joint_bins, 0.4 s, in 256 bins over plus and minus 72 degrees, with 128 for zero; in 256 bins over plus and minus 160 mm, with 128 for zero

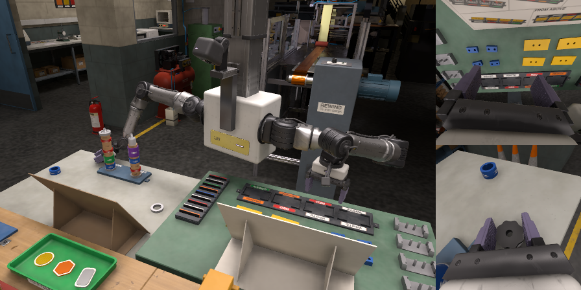R joints 40 98 -105 90 -51 -39 -12, 279 -778 35, 73 -53 -44, -58 -81 0, 48. L joints 94 106 -70 133 105 -108 29, 249 480 324, 0 0 -100, 0 -100 0, 94. Torso joints 305. Base. Camera 1083 669 865, -72 -53 -44, -60 80 2

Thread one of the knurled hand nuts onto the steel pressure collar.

127 127 127 127 127 127 129 185 128 128 128 128 128 128 128 255 128 128 128 128
